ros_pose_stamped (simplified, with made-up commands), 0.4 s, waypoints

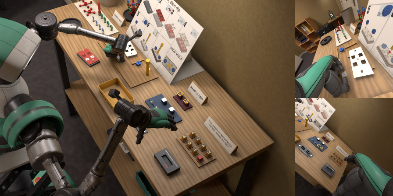R 364 -472 262, 0 0 -100, 100 0 0, 96, tips 15 -12 123, 21 106 124, 4 106 125, -13 107 122, -28 104 102. L 629 124 6, 17 1 -98, -2 -100 -1, 11, tips 17 -28 106, 17 -66 107, 6 -43 74, -10 -40 66, -22 -39 60. Base. Camera -129 -1064 1292, 41 52 -75, 79 -61 1
right_pose: {position: {x: 0.3642, y: -0.4720, z: 0.2619}, orientation: {x: -0.707, y: -0.707, z: 0.000, w: 0.000}}
right_gripper: {position: 0.0960}
right_thumb: {thumb_x: 0.0149, thumb_y: -0.0120, thumb_z: 0.1231}
right_index: {index_x: 0.0211, index_y: 0.1056, index_z: 0.1242}
right_middle: {middle_x: 0.0039, middle_y: 0.1063, middle_z: 0.1253}
right_ring: {ring_x: -0.0125, ring_y: 0.1067, ring_z: 0.1216}
right_little: {little_x: -0.0282, little_y: 0.1043, little_z: 0.1022}
left_pose: {position: {x: 0.6291, y: 0.1239, z: 0.0057}, orientation: {x: -0.996, y: 0.012, z: -0.087, w: 0.004}}
left_gripper: {position: 0.0113}
left_thumb: {thumb_x: 0.0172, thumb_y: -0.0282, thumb_z: 0.1063}
left_index: {index_x: 0.0175, index_y: -0.0659, index_z: 0.1069}
left_middle: {middle_x: 0.0060, middle_y: -0.0431, middle_z: 0.0742}
left_ring: {ring_x: -0.0097, ring_y: -0.0398, ring_z: 0.0660}
left_little: {little_x: -0.0215, little_y: -0.0388, little_z: 0.0598}
base: {forward: 0.0000, left: 0.0000, turn_left: 0.000}

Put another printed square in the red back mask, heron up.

right_pose: {position: {x: 0.3649, y: -0.4718, z: 0.2615}, orientation: {x: -0.707, y: -0.707, z: 0.000, w: 0.000}}
left_pose: {position: {x: 0.6283, y: 0.1233, z: 0.0003}, orientation: {x: -0.996, y: 0.011, z: -0.083, w: 0.002}}
left_gripper: {position: 0.0089}
left_thumb: {thumb_x: 0.0181, thumb_y: -0.0312, thumb_z: 0.1063}
left_index: {index_x: 0.0177, index_y: -0.0648, index_z: 0.1079}
left_middle: {middle_x: 0.0057, middle_y: -0.0431, middle_z: 0.0745}
left_ring: {ring_x: -0.0097, ring_y: -0.0398, ring_z: 0.0659}
left_little: {little_x: -0.0211, little_y: -0.0390, little_z: 0.0592}
base: {forward: -0.0001, left: -0.0001, turn_left: 0.000}
